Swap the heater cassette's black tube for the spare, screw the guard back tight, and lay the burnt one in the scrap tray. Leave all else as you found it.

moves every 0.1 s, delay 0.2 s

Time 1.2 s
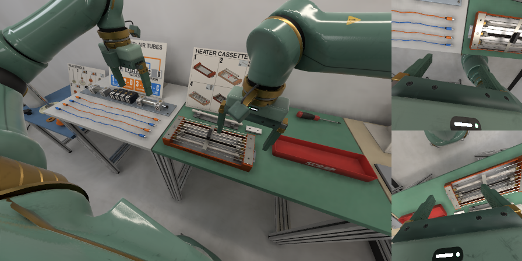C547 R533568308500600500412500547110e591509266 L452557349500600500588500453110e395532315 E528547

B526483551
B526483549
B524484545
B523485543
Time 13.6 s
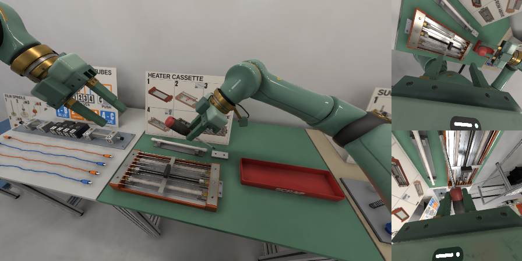C542 R489572324433574494509499400027e593553309 L461549320561579505579439507060e381534267 E492543

R489498498 L536520506501500495500
R497499499 L525521502
L520521500
L518521500
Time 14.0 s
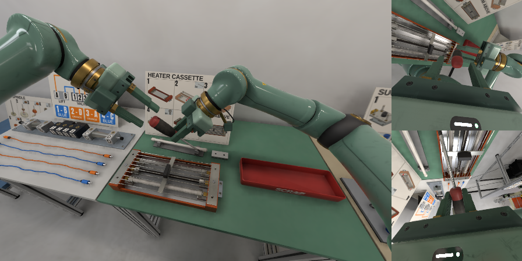C542 R485571323430571493509500400027e590554310 L474556322566575505575434507060e387541275 E492543

L516518501
L512513501
L506507500
hold
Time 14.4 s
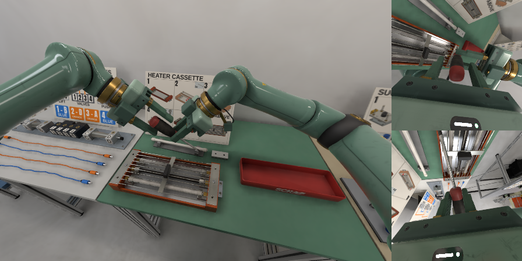C542 R485571323430571493509500400027e590554310 L481563323566575505575434507060e390545277 E492543

hold
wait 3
L501499499
hold
L500499499
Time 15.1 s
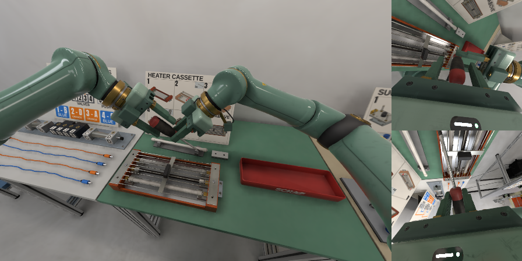C542 R485571323430571493509500400027e590554310 L481564323566575506574434507060e390546278 E492543

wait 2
L503502498500500500493
L505504497500500500486
L506505496
L506504497
